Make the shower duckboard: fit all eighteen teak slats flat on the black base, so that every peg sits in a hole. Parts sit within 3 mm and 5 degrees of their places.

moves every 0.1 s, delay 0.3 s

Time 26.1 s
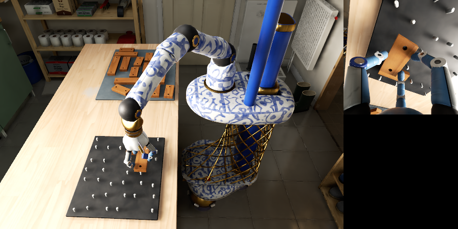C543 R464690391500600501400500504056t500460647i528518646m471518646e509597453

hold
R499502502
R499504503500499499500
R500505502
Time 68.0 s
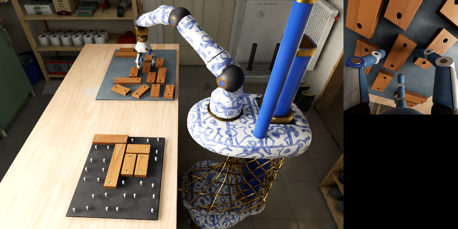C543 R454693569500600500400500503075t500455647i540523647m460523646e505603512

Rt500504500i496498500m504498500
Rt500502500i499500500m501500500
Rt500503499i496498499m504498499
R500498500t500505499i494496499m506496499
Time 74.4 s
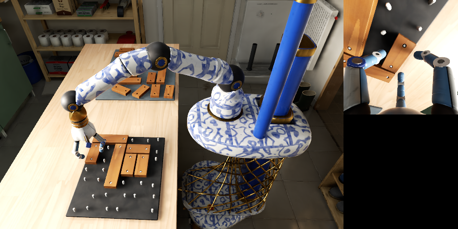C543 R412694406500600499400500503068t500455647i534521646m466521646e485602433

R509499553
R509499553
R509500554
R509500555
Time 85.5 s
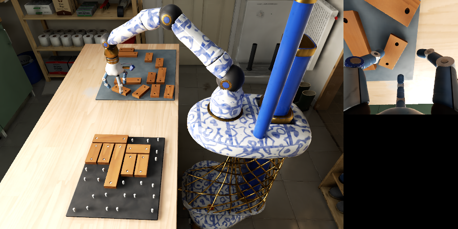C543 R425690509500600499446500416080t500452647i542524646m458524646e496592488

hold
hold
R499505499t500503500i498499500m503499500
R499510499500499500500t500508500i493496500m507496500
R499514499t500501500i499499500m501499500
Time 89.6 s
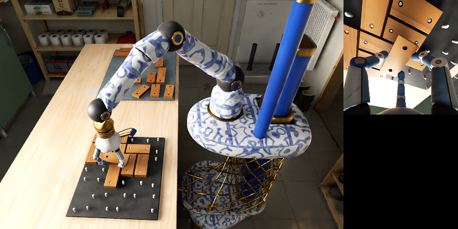C543 R441688386500600500486500401056t500461647i529518646m471518646e496587434

R505506464499496501500
R503506476499497500500
R501506486
R501504493
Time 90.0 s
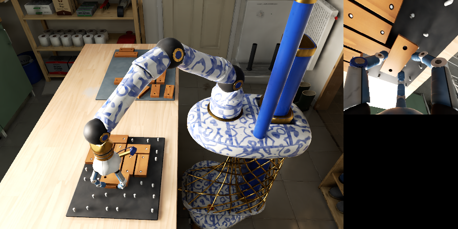C543 R444688367501600500492500400056t500461647i529518646m471518646e495595421

hold
hold
hold
R499503499500499500500
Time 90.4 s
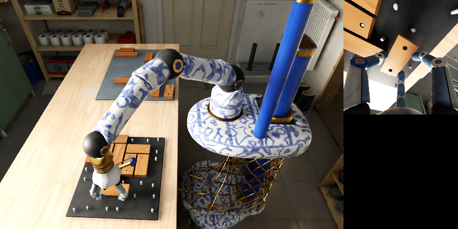C543 R445691357501600500496500400056t500461647i529518646m471518646e494600416

R498506498
R499507499
R500507500
R500504500
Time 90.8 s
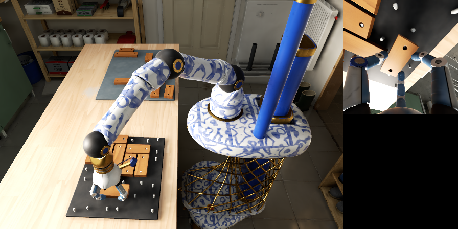C543 R445691357500600500496500400056t500461647i529518646m471518646e494601416

R500502500
R500501500
hold
hold
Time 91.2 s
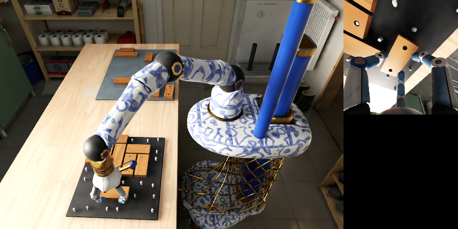C543 R445694356500600500496500400056t500461647i529518646m471518646e493602415

R500501500t500504499i500497500m500497500
Rt500501500i500500501m501500500
Rt500499500i501501500m499501500
Rt500498500i502501500m498501500
Rt500497500i503501499m497501500
R500499500t500497500i503501500m497501500
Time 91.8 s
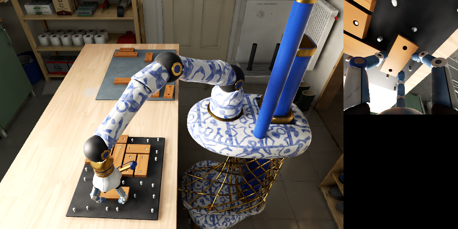C543 R445695356500600500496500400057t500460647i529519646m471519646e493603415

R500492500t500490500i510504500m490504500
R500485503t500492500
R500483515t500496500i508503501m492503501
R498485528
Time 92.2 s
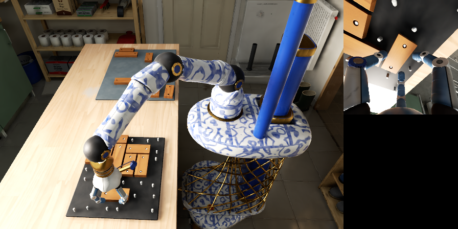C543 R445695356500600500496500400062t500458647i532520646m468520646e493603415

R497491542e499478530
R497497551t500501500
R496499554
R496500554501500499500
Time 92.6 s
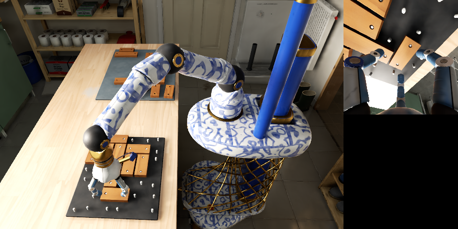C543 R444688363500600499496499400080t500451647i541524647m459524647e494596420

R497500555
R497500555
R497499554
R496500554
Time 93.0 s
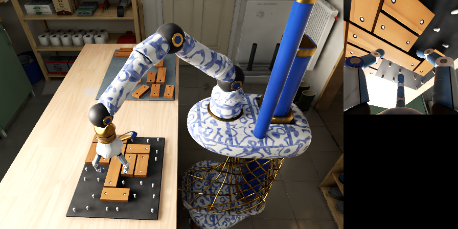C543 R443688383500600499497499400080t500452647i541524647m459524647e495587435

R496500554501499500500
R497500554
R497500554
R496499555
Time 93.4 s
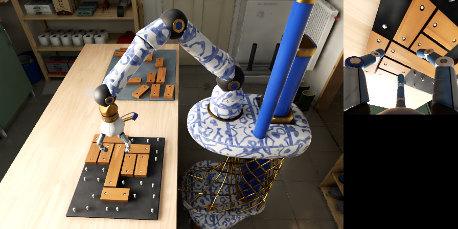C543 R441688410500600500497500400080t500452647i541524647m459524647e498581448

R496499554
R497500554
R497500555
R497500554
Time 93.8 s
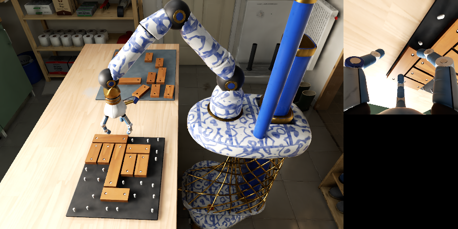C543 R439688434500600500498500400080t500452647i541524647m459524647e501578460

R497500553500499500500
R496500554
R496500555
R497500555
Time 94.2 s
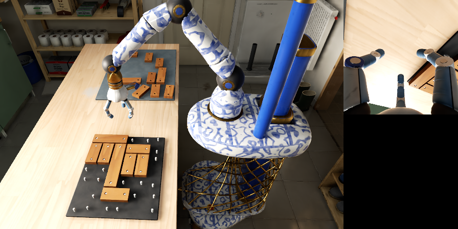C543 R438688456500600500498500400080t500452647i541524647m459524647e503578470

R497500555
R497500554
R497499554
R497500554
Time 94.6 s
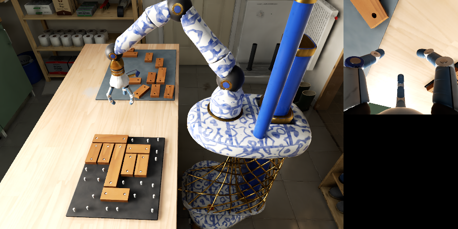C543 R436688483500600499499499400080t500452647i541524647m459524647e504580481

R497500555
R497500554501500500500
R497503546
R498507537
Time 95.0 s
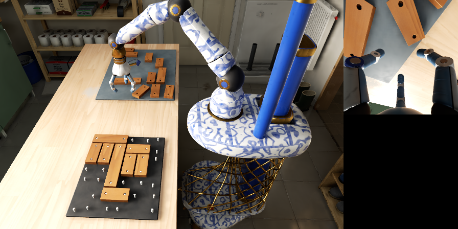C543 R434688507500600499499499400080t500452647i541524647m459524647e504586492

R498507525
R499506515
R499503507
R500501502
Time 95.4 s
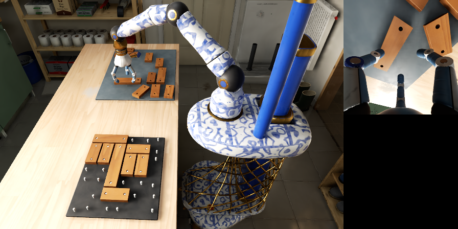C543 R433689526500600499499499400080t500452647i541524647m459524647e502594501

hold
R500500500500499500500
hold
hold
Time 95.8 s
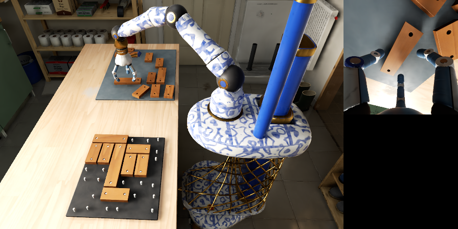C543 R432691532500600500499500400080t500452647i541524647m459524647e501597502

R499504498t500503500i498499500m502499500
R499510497t500508500i493496500m507496500
R499514499t500501500i498499500m502499500
R500514500t500505499i494496499m506496499
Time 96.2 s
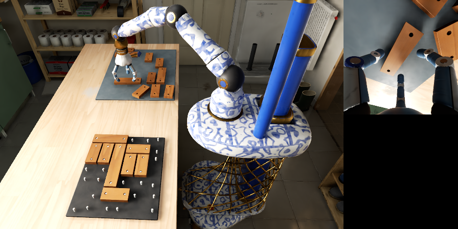C543 R432691532500600500500500400080t500452647i541524647m459524647e501597503

R500509500t500502500i498499500m502499500
Rt500505500i496497500m504497500
Rt500504500i496498500m504498500
Rt500505500
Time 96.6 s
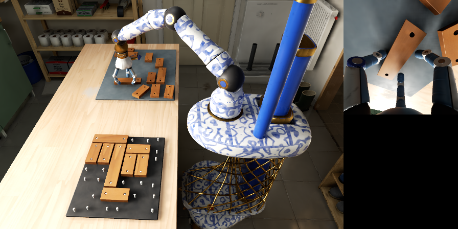C543 R432696531500600500500500400071t500456647i537522647m463522647e500599503

Rt500502499i497498499m503498499
R501498500t500505499i494496498m506496498
R501488500
R501477498t500507499i495496499m505495499
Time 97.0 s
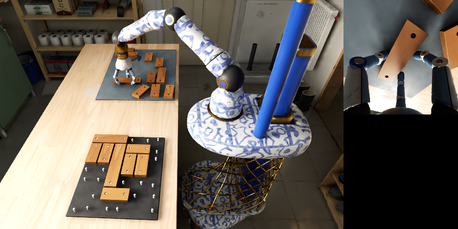C543 R432697531500600500500500400062t500460647i533520647m467520647e500600503

R502477486t500508499i497496500
R504483471m502496500
R506491457t500507499i498495500
R508497449
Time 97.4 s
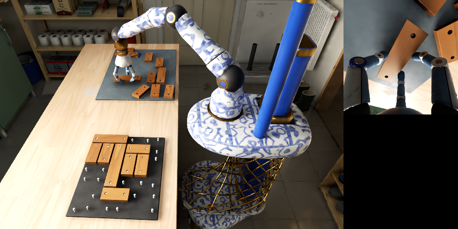C543 R432691530500600500499500400057t500460646i529518646m470518646e501597502

R509499445
R509499446i499494499m501495499
R508499446i496496499m504496499
R508500445
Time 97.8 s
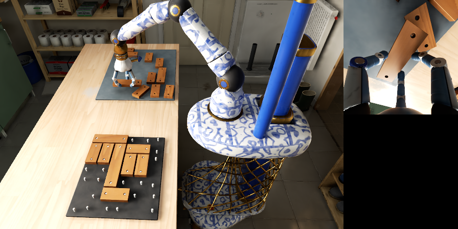C543 R435688513500600500500500400057t500460647i529518646m470518646e504587494

R509500444500501500500
R509499445
R509499445t500506499i498497499m502497499
R508500445i499497499m501497500
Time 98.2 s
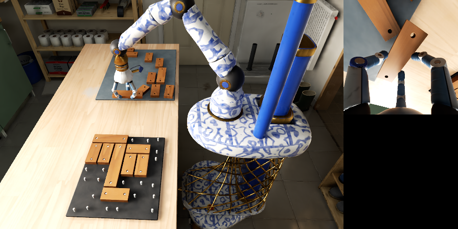C543 R439688486500600500499500400056t500460647i529518646m471518646e506579483

R508500445t500505499i500497499m500497500
R509500445
R509499445499500500500
R508499445t500506499i498497499m502497499
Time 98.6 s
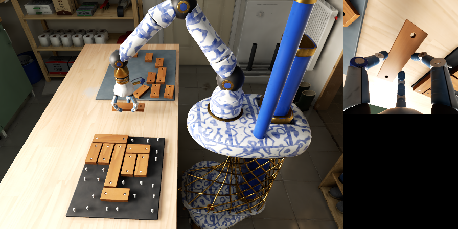C543 R444688462500600501499501400056t500460647i528519646m472519646e507575472

R509500445i497496499m503496499
R509500445t500507499
R509499446499501500500
R509499445
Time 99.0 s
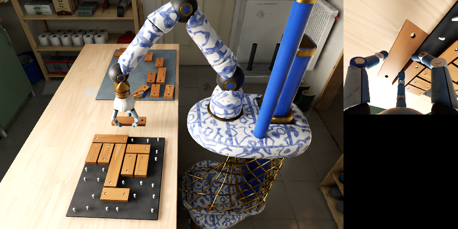C543 R448688437500600500498500400056t500460647i528519646m472519646e507573462

R509499445
R509500445t500505498i499497499m501497499
R508500446t500505499i500497500
R508499445m500498500
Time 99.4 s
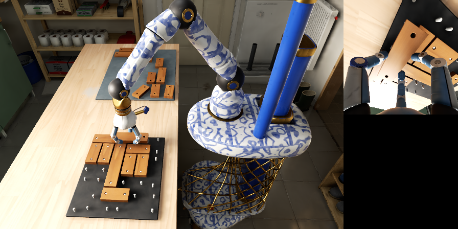C543 R452688413500600500497500400055t500460647i528518646m472518646e505574451

R509499445t500506499i498497499m502497499
R509500446500501500500t500507499i497496499m502496499
R509500446
R509500445
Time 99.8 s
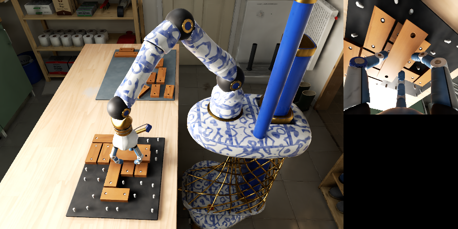C543 R455688392500600500497500400056t500460647i529519646m472519646e503578439

R509499445
R509500447
R508504453
R506507461
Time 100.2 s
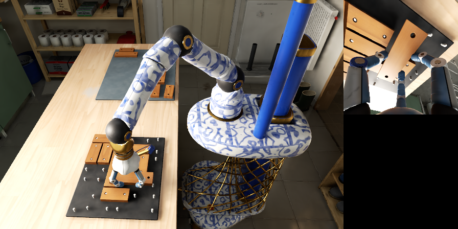C543 R460688364500600501496501400055t500460647i528518646m472519646e501586425

R504507474
R503506485
R501503494
R500501498
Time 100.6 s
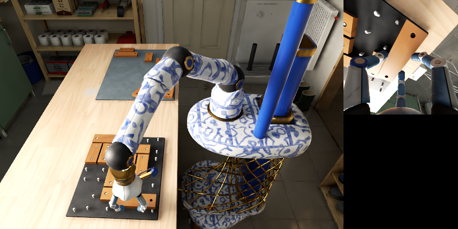C543 R463690345501600501497501400055t500460647i528518646m472519646e501596411

hold
R500499501499500500500
hold
hold
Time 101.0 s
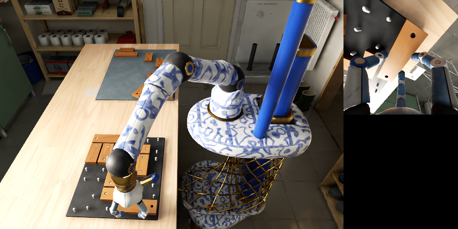C543 R464691342500600501497501400055t500460647i528518646m472519646e501599408

R499502500500501500500
R499505501500501499500
R500506501
R500507501
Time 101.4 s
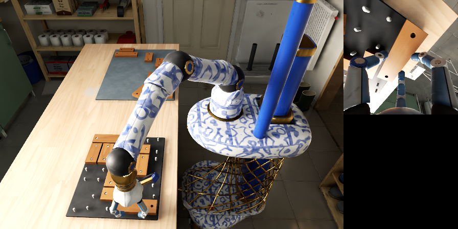C543 R464691342500600500497500400055t500460647i528518646m472519646e501598409

R500509500
R500511500i499496499m501496499
R500507500
hold
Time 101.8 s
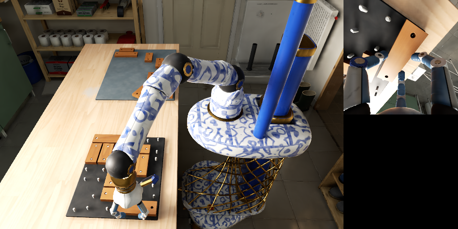C543 R464694343501600500496500400055t500460647i528518646m472519646e500600408

hold
R500500500t500505499i498497500m501497500
R500501500t500502500i499499500m500499500
Rt500499500i501500500m499500500
Rt500499500i502501500m499501500
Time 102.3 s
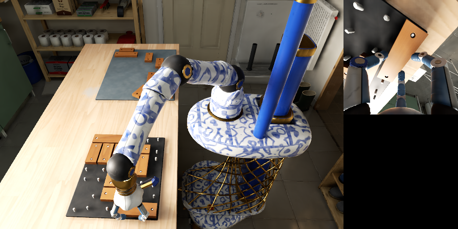C543 R464697343501600500496500400055t500460647i528518646m472518646e500601408

Rt500498500m498501500
R500498500t500498500i503501500m497501500
R500488500t500495500i506503500m494503500
R500477503t500497499i507503500m493502500
R500477515500504500500t500499500m494502501
